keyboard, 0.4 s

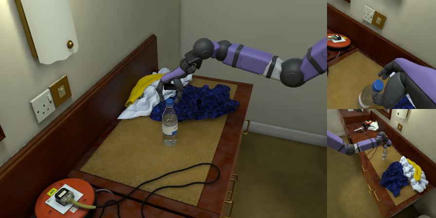R 5 602 923, -6 98 -20, -95 0 31, 43, tips 15 18 122, 24 76 123, 6 77 123, -8 31 77, -18 32 69. Base. Camera 823, -2 57 82, 100 3 0

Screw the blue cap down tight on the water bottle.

> d1 e2 x33 thumb 1 11 -2 index 1 -9 -1 middle 0 -12 0
